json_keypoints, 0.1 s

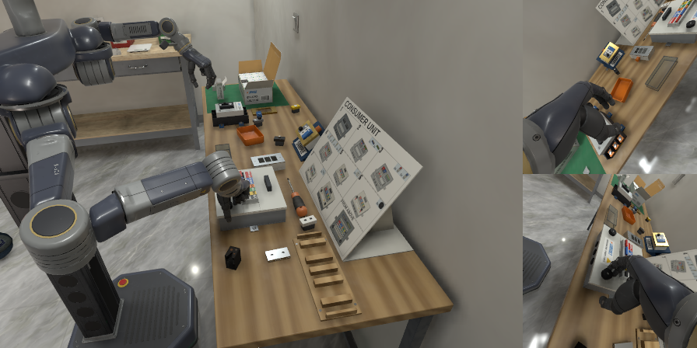R 448 -214 77, 0 1 -100, 23 97 1, 57, tips 15 22 124, 27 96 125, 7 91 128, -10 40 66, -22 39 60. L 406 409 224, 0 0 -100, -90 43 0, 37, tips 15 -21 124, 24 -72 126, 6 -73 125, -10 -40 66, -21 -39 59. Base. Camera 437 -904 656, 12 82 -56, 99 -17 -4
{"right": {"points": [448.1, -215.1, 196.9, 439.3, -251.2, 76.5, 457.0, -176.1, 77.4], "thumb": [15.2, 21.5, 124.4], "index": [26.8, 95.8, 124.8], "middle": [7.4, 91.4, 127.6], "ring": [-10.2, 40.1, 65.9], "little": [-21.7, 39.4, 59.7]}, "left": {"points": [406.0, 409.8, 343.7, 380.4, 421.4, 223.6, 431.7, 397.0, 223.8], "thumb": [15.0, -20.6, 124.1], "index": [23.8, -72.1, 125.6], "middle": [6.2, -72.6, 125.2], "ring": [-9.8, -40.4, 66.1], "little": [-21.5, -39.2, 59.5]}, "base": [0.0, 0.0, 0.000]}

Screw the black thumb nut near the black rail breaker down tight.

{"right": {"points": [418.7, -213.6, 194.4, 413.1, -239.2, 74.4, 423.6, -188.4, 74.3], "index": [20.8, 60.8, 122.8], "middle": [6.4, 73.4, 125.6], "little": [-21.8, 39.6, 59.2]}, "left": {"points": [402.9, 406.0, 346.4, 377.4, 418.0, 226.3, 428.9, 393.5, 226.5], "thumb": [15.2, -20.9, 124.1], "index": [23.8, -72.2, 125.6], "middle": [5.9, -73.2, 124.8], "ring": [-9.8, -40.4, 66.2], "little": [-21.2, -39.4, 60.0]}, "base": [0.4, 0.1, 0.000]}
